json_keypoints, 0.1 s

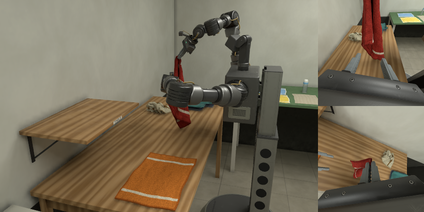R 454 -58 524, 63 -13 -76, 38 -80 45, 4. L 447 111 321, 14 -88 -46, -97 -2 -26, 58. Base. Camera -24 1668 765, 32 -89 -31, -94 -34 -2
{"right": {"points": [377.6, -43.0, 615.6, 449.2, -48.4, 518.7, 458.4, -67.7, 529.5]}, "left": {"points": [430.9, 216.9, 375.5, 409.3, 110.8, 310.6, 485.0, 112.0, 330.8]}, "base": [0.0, 0.0, 0.000]}

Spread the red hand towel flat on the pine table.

{"right": {"points": [377.5, -42.9, 615.7, 449.3, -49.0, 519.1, 458.0, -67.0, 529.3]}, "left": {"points": [430.9, 217.0, 375.5, 409.2, 110.8, 310.6, 485.0, 112.0, 330.8]}}
